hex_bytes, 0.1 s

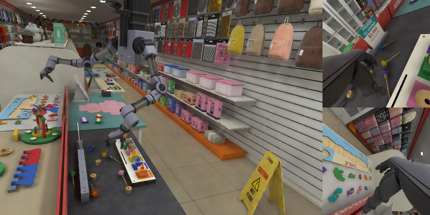R -1066 417 2048, 0 82 57, -96 -16 24, 96, tips 15 -12 123, 26 105 124, 5 106 125, -16 106 122, -40 102 103. L -241 647 1232, 0 100 0, 99 0 -13, 64, tips 15 -7 124, 24 -86 125, 5 -86 125, -11 -40 66, -27 -37 59. Base. Camera 745, 2 28 96, 100 -8 0

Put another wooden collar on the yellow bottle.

8008008008008008000008008008008008008008008008008008008008008008008008008008008008005488008008008008008008008008008008008008008008008A08B0803
